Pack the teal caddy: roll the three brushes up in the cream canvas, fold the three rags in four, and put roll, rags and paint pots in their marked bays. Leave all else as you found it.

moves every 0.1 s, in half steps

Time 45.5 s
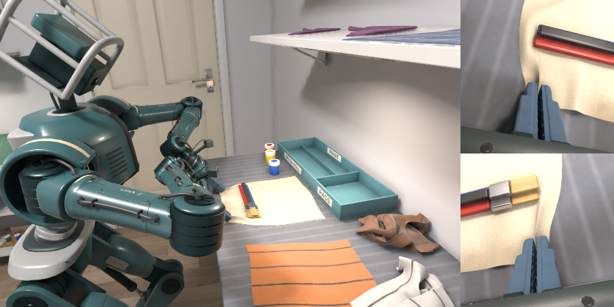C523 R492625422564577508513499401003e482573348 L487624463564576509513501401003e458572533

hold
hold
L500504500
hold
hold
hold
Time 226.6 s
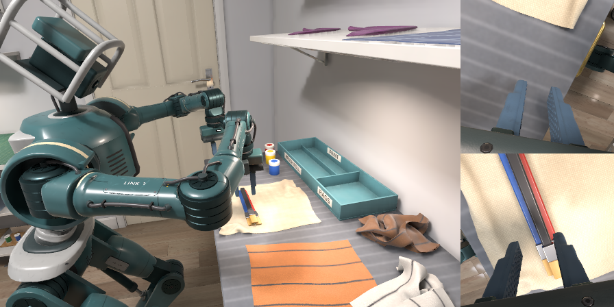C523 R504613433504600504600496501036e485569357 L486607484505600497403504474024e444571548

R489502483510534493500 L503508480490466488500
R489502483512534492500e489500462 L503508480490468488500
R489504483512534492500 L502508479491468490500
R489502483510532493500 L503508480491466490500
R489502483510532493500 L503506480492468488500
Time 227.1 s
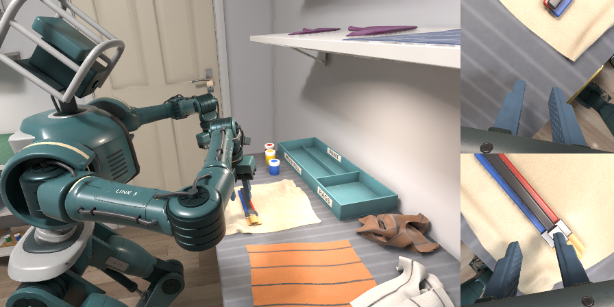C523 R501614428516598513593490465036e482570347 L487610477518598492420510441027e443573548

R489502483510534493500 L503506480492468488500
R489502483510534493500 L503508480491468490500
R490502482510534493500 L503508480491468490503
R490502480510532493500 L503508480491466490500
R488502481510532493500 L501508481490466488500
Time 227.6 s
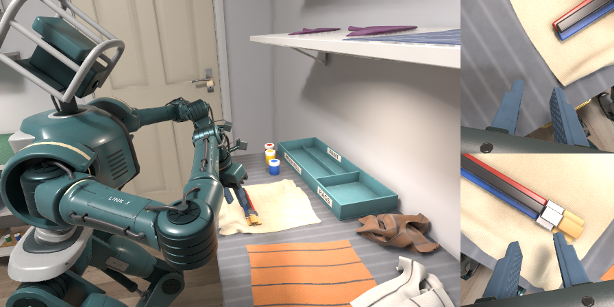C523 R498614423527595515578488439036e479572340 L488612473530595492440512421030e445576546

R488502481510534493500 L501506483492468488500e511504488
R490502480510534493500 L501506483493468490500e514502490
R490502480510534491500 L503506482491468490500
R488504481510532491497 L503506482490468488500
R488502481512532492500 L501506483490466488500
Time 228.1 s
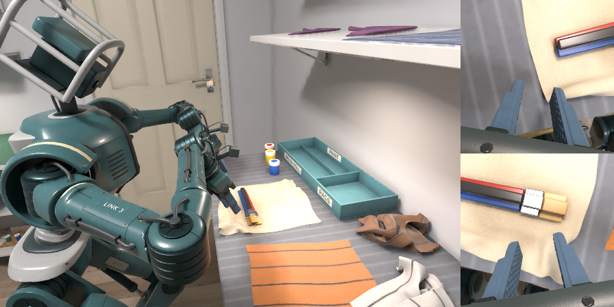C523 R495615417541590514552490415036e476575335 L488614467543590496472509404030e449578543

R489502478512534492500 L501508481491466490503
R489502478510534493500 L501508483491468490500
R489502478510534493500e496502493 L502508485493468490500
R490502480510532493500 L502506485493466490500
R490502480510530493500 L501508483493468490500
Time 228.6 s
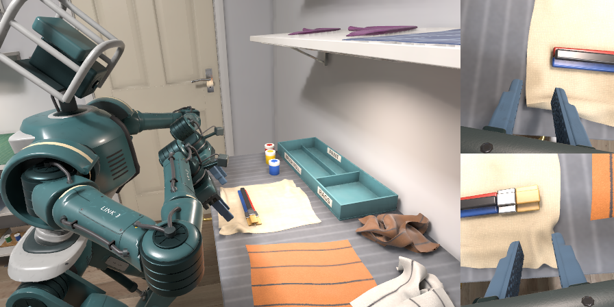C523 R492615412551586510524497403033e474576333 L488616463551586504501504400033e455583535

R492512488505520496500 L500512487494482493500
R497522497 L501516489
R498526501500500500500 L502520491500500500500
R498522501 L502520491
R498514501
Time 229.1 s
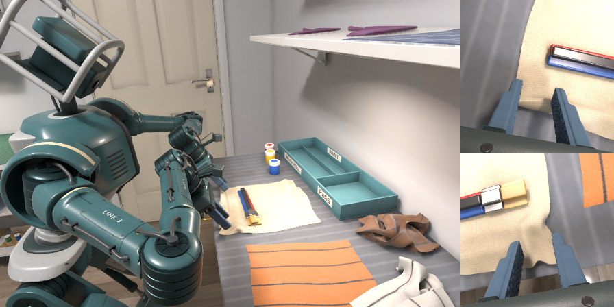C523 R491620410554584507513500401033e474580332 L489620460554584507513500401033e457587531

hold
R500500500
hold
R500500500 L500502500
R499506502 L499506498
R499514504 L498512499
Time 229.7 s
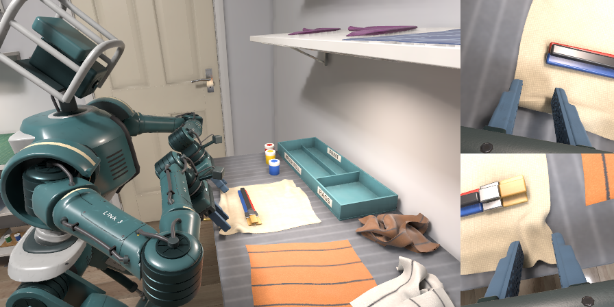C523 R490621410554584507513500401033e474581332 L489621459554584507513500401033e457587531

R500516506 L497514497
R497516505 L497514497e500500500
R499512502 L499510498
R500508500 L500508500
R500508500 L500508500
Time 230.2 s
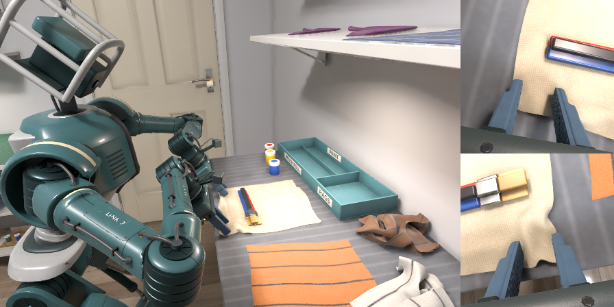C523 R490625411554584507513500401033e474583333 L488624459554584507513500401033e456588530

R500506500 L500506500
R500504500 L501506502
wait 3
R500504500500500500495 L500506500501500502495
hold
hold
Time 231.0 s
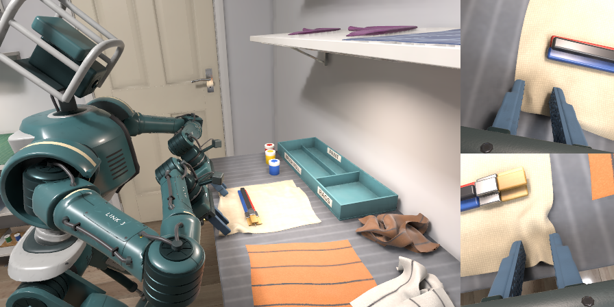C523 R490625411555583507513500401028e474583333 L488624459554584507513500401029e456588530

hold
R500504500501500502495 L500506500500500500494
hold
hold
L500506500499500502500
R500504500501500502495 L500506500499500502495
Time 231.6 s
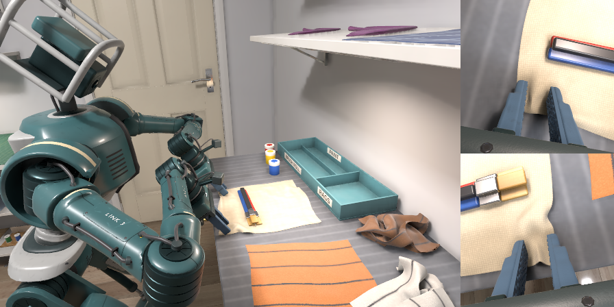C523 R490625411554584507513500401023e474583333 L488624459554584507513500401023e456588530

hold
hold
hold
R500504500498500501494 L501506498500500500494
hold
hold
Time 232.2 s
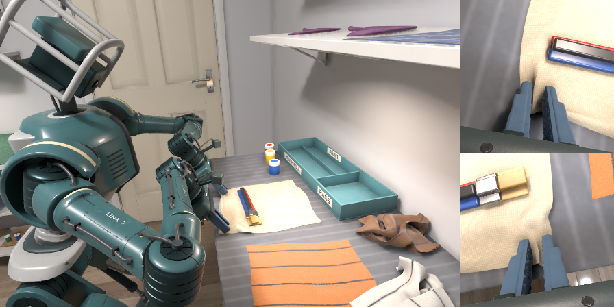C523 R490625411554584507513499401013e474583334 L488624459555583508513501401013e456588530

hold
R500504500501500502494 L500506500499502502493
R500504500501500502494 L500506500499502502493
hold
R501504498500500500495 L499506498500500500495
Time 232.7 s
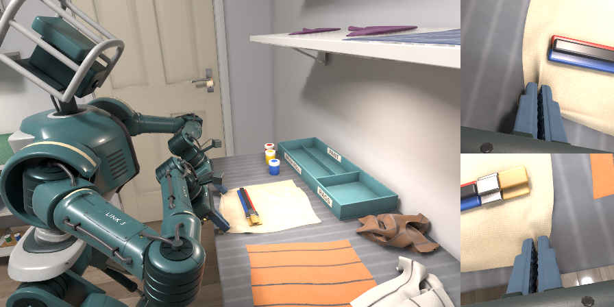C523 R490625412554584507513500401004e474583334 L488624459554584507512500401003e456588531

hold
L500506500
hold
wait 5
R506498498498500507500 L504500501500500508500
R510490499497500511500 L506496500500500513500
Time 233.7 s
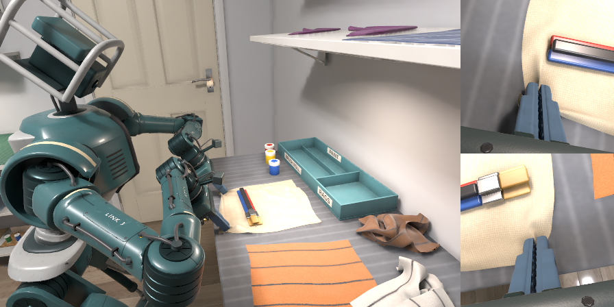C523 R490625412553585508513500401002e474583333 L489624459553585507512500401002e456588530

R510484499497500511500 L509490502498498513500
R509480502497500511500 L507486502497500511500
R509482502498500513500 L507488502499500511500
R509482502498500513500 L507488502500500513500
R511484503498500515500 L509488502498500515500
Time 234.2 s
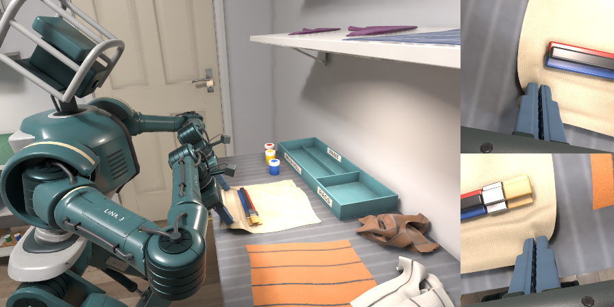C523 R493620412542591506513500401002e475579334 L490621459542590505513500401002e457586530

R513486502497500518500 L511488503497500518500
R515488502497500520500 L513490502497500520500
R517486501497500520500 L511490501497500520500e509476495
R517486501497500520500e509484510 L511490501497500520500e508466500
R515486502497500518500 L511490503497500520500e508474498
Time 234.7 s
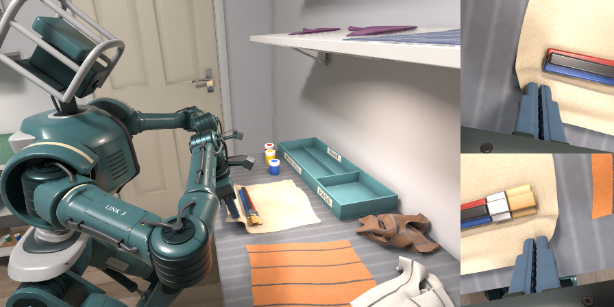C523 R497616413525597503513500401002e477576337 L493618459525597503513500401002e459581529

R518492503497500518500 L513492502497500520500
R520496503497500518500 L515496502499500517500
R521496502497500518500 L515496502499500517500
R521496502497500518500 L513496502499500517500
R521496502499500517500 L514498504497500518500e507490489
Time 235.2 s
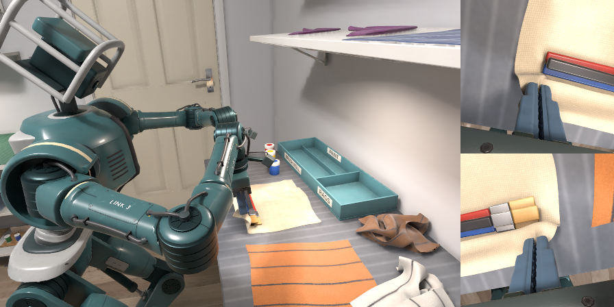C523 R502615413508600501513500401002e480575342 L497616460508600501513500401002e461579526

R520496503499500517500 L516498504497500518500e508482491
R520500503497500518500 L513500502497500518500e509482489
R517504501497500518500 L511502501497500518500e509488487
R517506501497500518500e508494519 L511504503499500517500e508492485
R518508503497500518500e509488524 L511504503499500517500e510486485
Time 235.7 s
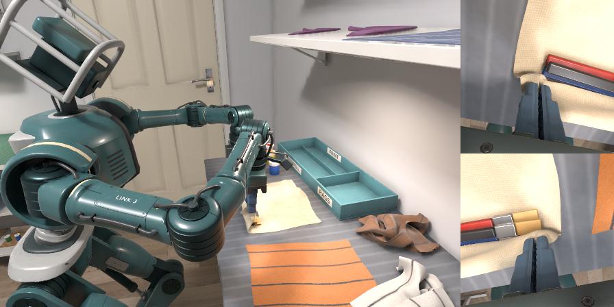C523 R507615414490600499513500401002e482574347 L501617460490600499513500401002e464575523

R518506503497500518500e509488522 L511504501499500517500e509488483
R517504501499500517500e509488522 L511502503497500518500e511490480
R515506502499500517500e507490525 L511504501497500518500e509490483
R515510502497500518500e508492527 L511506501499500517500e512492476
R515510502497500518500e510494533 L511506503499500519500e511492474
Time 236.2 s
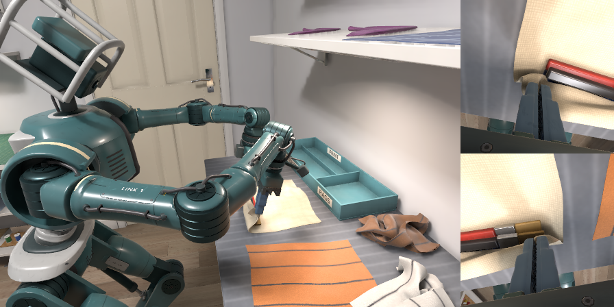C523 R512617415473596496513500401002e485571355 L504618460474596497513500401002e466572518

R515510502497500518500e508494533 L509506503497500520500e511494474
R515512502496500522500e509494543 L511506503497500524500e513494465
R515514502497500526500e509492552 L513508502497502526500e515494454
R511510501499498517500 L509504502497502518500e508494471
hold
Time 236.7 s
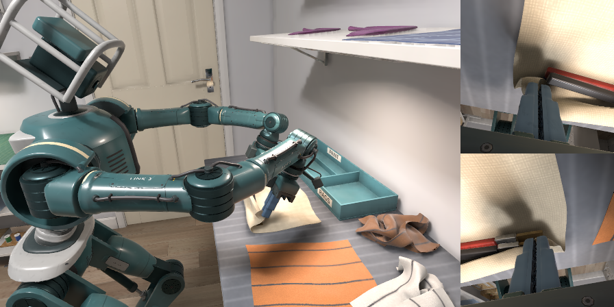C523 R516620415455589495513500401002e487570366 L507619461455589494512500401002e470570508

L500500500
hold
hold
hold
Re499490498 Le498494501
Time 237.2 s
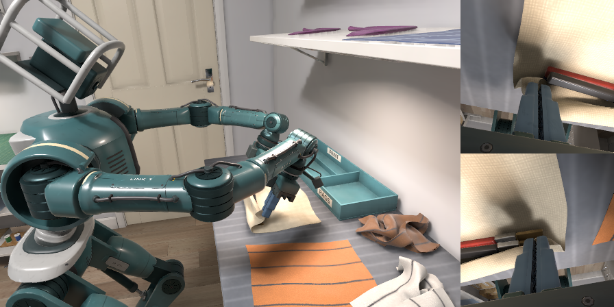C523 R516620415455589494513500401002e487570366 L507619461455589494512500401002e470570508

R506500500499500496500 L509500502501500496500
R513502500500500494500 L518502503502500491500
R515504502502500491500 L522504504502500491500
R515500502502500491500 L522502504502500491500
R515502502501500489500 L520504504503500489500
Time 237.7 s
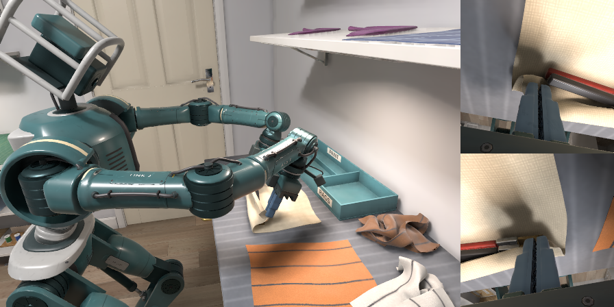C523 R519620415460592495513500401002e487568366 L511619462460592495513500401002e470569507

R517508501501500489500 L520508504502500487500
R517510501501500489500 L520510504501500489500
R515510502501500489500 L518510503501500489500
R508508500 L511508503
R504504499501500498500
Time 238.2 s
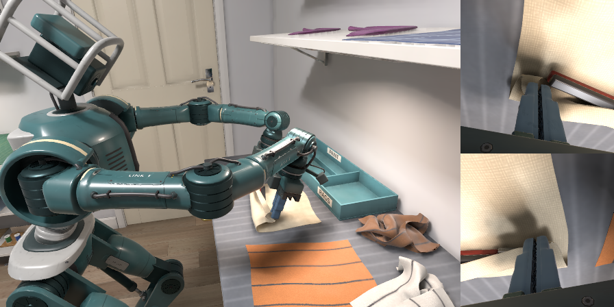C523 R522622416469595496513500401002e487568365 L516621462469595496512500401002e470568508

hold
R500500500
L501504502
L502496501501500498500
L502486499501500496500
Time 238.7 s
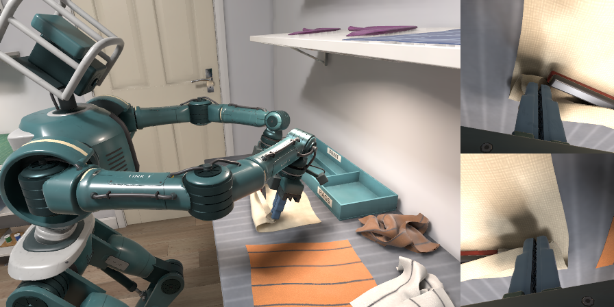C523 R522622416469595496513500401002e487568365 L516620462470595496512500401002e470568508

L501476496501500496500
L503476495501500496500
L510486497501500496500
L516494499501500496500
L520498498502500493500
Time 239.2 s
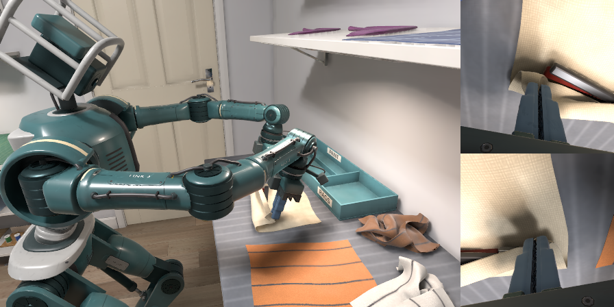C523 R522622416469595496513500401002e487568365 L518616462474596497513500401002e470566507

L520500496502500493500
L520502498500500494500
L520502498500500494500
L518508499500500494500
L516514499501500496500
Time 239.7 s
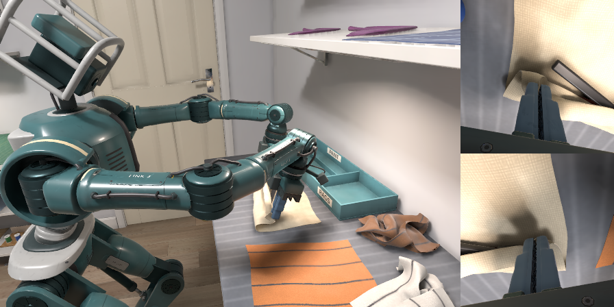C523 R522622416469595496513500401002e487568365 L523617461480598497512500401002e471565504

L515516500501500496500e502500493
L512516499501500496500e501498496
L508518500
L502520501
L500520500
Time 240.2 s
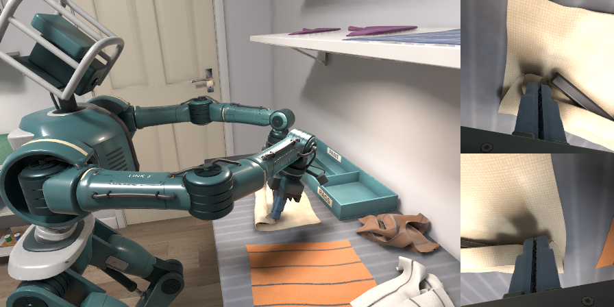C523 R522622416469595496513500401002e487568365 L526621461482598498513500401002e471567502

L500518500
L500514500
hold
hold
hold
